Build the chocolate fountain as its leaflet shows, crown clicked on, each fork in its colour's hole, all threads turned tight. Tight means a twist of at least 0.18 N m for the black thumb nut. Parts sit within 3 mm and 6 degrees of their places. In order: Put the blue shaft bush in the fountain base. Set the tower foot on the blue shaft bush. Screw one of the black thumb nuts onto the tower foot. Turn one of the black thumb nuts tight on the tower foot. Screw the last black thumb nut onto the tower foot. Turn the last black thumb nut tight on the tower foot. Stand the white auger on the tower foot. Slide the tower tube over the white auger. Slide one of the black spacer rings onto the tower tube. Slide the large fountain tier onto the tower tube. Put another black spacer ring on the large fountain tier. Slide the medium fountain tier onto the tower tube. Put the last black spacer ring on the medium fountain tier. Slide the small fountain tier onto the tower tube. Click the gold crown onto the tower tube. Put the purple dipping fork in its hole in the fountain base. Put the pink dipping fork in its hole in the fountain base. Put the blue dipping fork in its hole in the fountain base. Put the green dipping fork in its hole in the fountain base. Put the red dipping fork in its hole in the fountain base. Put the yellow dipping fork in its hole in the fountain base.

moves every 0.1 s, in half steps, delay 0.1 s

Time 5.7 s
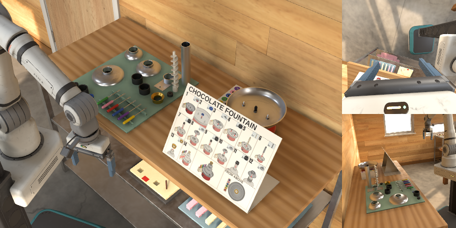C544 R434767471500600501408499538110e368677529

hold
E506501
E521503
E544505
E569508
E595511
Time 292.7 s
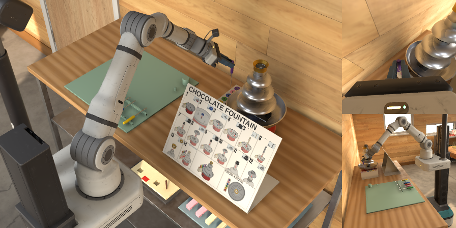C544 R554798631581559502504498400011e467708564

R520510509
R506508503
R500506500
hold
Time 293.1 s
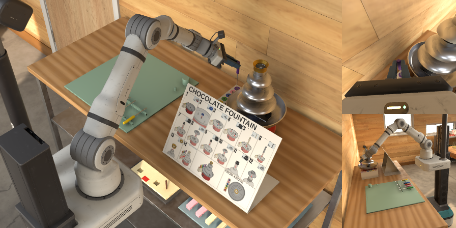C544 R558800632582557503503500400011e470713566

hold
hold
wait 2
R501504499501500499500
R501508499
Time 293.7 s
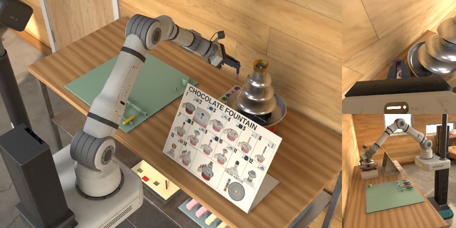C544 R558801632582557503503500400011e470713566

R501508499
R500508500
R500508500
R500508500
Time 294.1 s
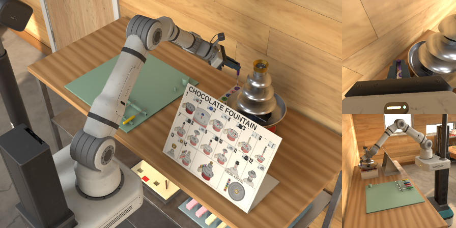C544 R558803632582557503503500400011e471714566

R499508499
R499506499
hold
R500500500
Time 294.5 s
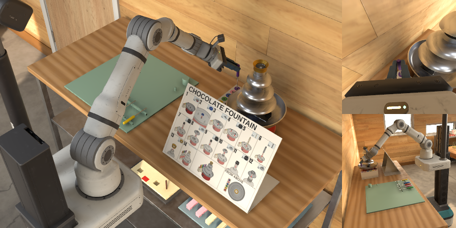C544 R558804632582557503503500400011e471714567

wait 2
R500508500
R500518500
R500534500
R500544500
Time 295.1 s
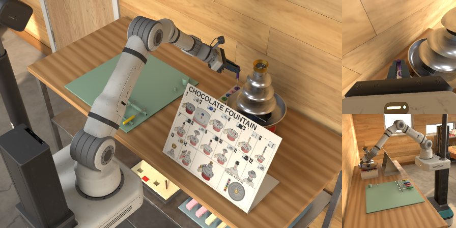C544 R558807632582557503503500400011e471715568

R500550500
R500548500
R500540500
R500526500
